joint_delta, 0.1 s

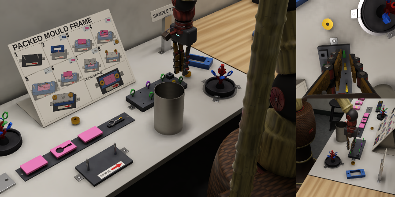R joints 9 28 40 69 -1 44 69, 661 -103 888, -2 -1 -100, -98 -21 2, 18. Torso joints 268. Camera -471 653 1739, 71 -38 -59, -48 -88 -1

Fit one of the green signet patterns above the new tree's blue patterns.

R498499505503502485491500
